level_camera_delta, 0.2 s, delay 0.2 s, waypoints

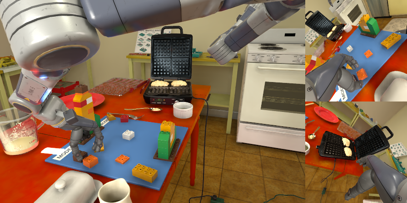R 355 174 1101, 0 100 0, -78 0 62, 96, tips 15 -12 123, 21 106 124, 4 106 125, -13 107 122, -28 104 102. L -200 361 546, 0 100 0, -59 0 -81, 43, tips 15 -18 124, 24 -76 125, 6 -76 125, -10 -40 66, -21 -39 60. Base. Camera 414, -1 35 94, 100 2 0

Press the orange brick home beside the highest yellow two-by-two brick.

R500500500500499499500t500500500 L501502500500500500501t500501500i501500500m500500500r500500499l500500500 B500500500
